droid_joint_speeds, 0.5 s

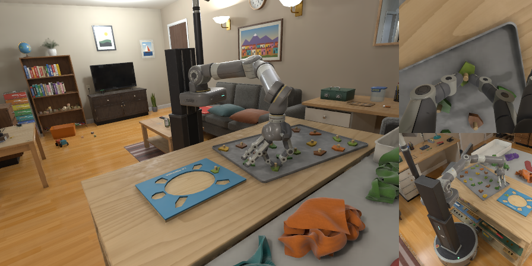R joints -2 82 -70 61 46 91 59, 695 -318 37, 0 0 -100, -78 -62 0, 9, tips 0 -17 176, 30 122 160, 0 15 179, -30 125 157. Torso joints 791. Base. Camera 1021 -1159 476, -62 72 -32, 77 63 -8

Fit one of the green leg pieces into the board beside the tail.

[0.02, -0.11, 0.01, 0.02, -0.11, 0.05, -0.17, 1.00, 0.000, 0.006, -0.003, 0.000, -0.025, 0.020, 0.000, -0.014, -0.007, 0.000, -0.024, 0.021, 0.000, 0.000, 0.000, 0.000]
